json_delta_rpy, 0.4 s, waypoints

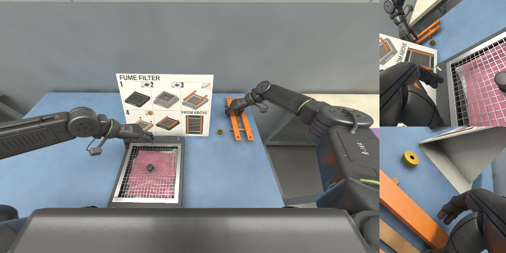R 594 -247 28, 11 0 -99, 1 100 0, 46, tips 13 10 105, 19 69 105, 5 68 105, -8 34 56, -18 32 50. L 360 201 123, -1 0 -100, -35 94 0, 81, tips 13 10 103, 20 -89 104, 5 -90 105, -8 -33 55, -18 -33 50. Base. Head 0 55. Camera 126 0 582, 57 0 -82, 0 -100 0

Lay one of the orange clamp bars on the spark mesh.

{"right": {"position": {"x": 0.4, "y": 0.1, "z": -7.9}, "rotation": {"roll": 0.0, "pitch": -0.1, "yaw": 0.0}, "thumb": {"thumb_x": 0.1, "thumb_y": -0.3, "thumb_z": -0.1}, "middle": {"middle_x": 0.0, "middle_y": -0.7, "middle_z": 0.2}, "ring": {"ring_x": 0.0, "ring_y": 0.1, "ring_z": 0.1}, "little": {"little_x": -0.2, "little_y": 0.4, "little_z": -0.4}}, "left": {"position": {"x": 0.1, "y": -0.2, "z": 0.0}, "rotation": {"roll": 0.0, "pitch": -0.1, "yaw": 0.0}, "thumb": {"thumb_x": 0.0, "thumb_y": 0.5, "thumb_z": 0.6}, "index": {"index_x": -0.1, "index_y": -0.1, "index_z": 0.1}, "middle": {"middle_x": -0.5, "middle_y": 0.3, "middle_z": 0.4}, "ring": {"ring_x": 0.0, "ring_y": 0.0, "ring_z": -0.1}, "little": {"little_x": -0.1, "little_y": -0.3, "little_z": -0.1}}, "base": {"forward": -0.1, "left": 0.1, "turn_left": 0.0}}
